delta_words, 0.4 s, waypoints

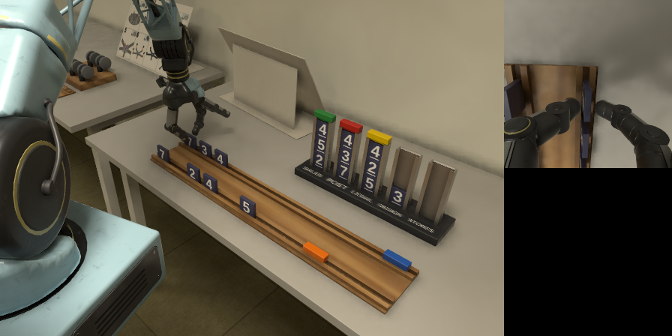R -186 612 1092, 7 99 8, 69 -11 71, 17, tips 0 -22 175, 30 123 159, 0 19 177, -30 124 157. Camera 678, 0 56 83, 100 0 0

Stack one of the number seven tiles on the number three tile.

R down 12 near 1 tipaway 0 close 15t500509498i500500500m500486496r500497502
